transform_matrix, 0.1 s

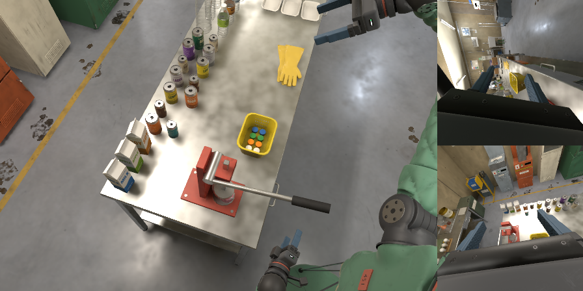R 510 -483 872, 82 15 -55, 11 -99 -10, 110. L 358 -138 248, -17 -93 -31, 29 25 -92, 65. Camera 549 170 1410, 14 -43 -89, -94 -33 2
right matrix: 0.561 0.110 0.820 0.510 -0.022 -0.989 0.148 -0.483 0.827 -0.101 -0.552 0.872; gripper: 0.110
left matrix: -0.941 0.289 -0.174 0.358 0.251 0.255 -0.934 -0.138 -0.226 -0.923 -0.312 0.248; gripper: 0.065

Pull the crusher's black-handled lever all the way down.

right matrix: 0.563 0.110 0.819 0.510 -0.023 -0.989 0.149 -0.486 0.826 -0.103 -0.554 0.871
left matrix: -0.941 0.289 -0.176 0.359 0.254 0.256 -0.933 -0.131 -0.225 -0.923 -0.314 0.252
